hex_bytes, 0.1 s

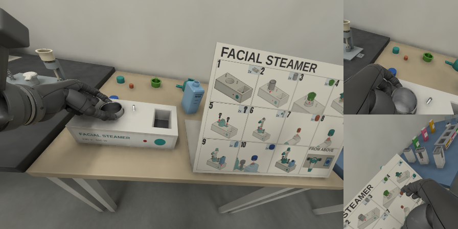R 331 24 79, -47 49 74, 88 15 46, 96, tips 15 -12 123, 21 106 124, 4 106 125, -13 107 122, -28 104 102. L -133 212 234, 64 68 36, 49 1 -87, 33, tips 15 -13 124, 15 -77 126, 6 -45 63, -10 -43 56, -22 -42 51. Base. Head -20 16. Camera 297, 11 66 74, 99 -16 0

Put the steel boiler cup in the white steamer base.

800800800800800800000800800800800800800800800800800800800800800800800800800800800800A5F8038508017F57B1800800800800800800800800800800800800800800800
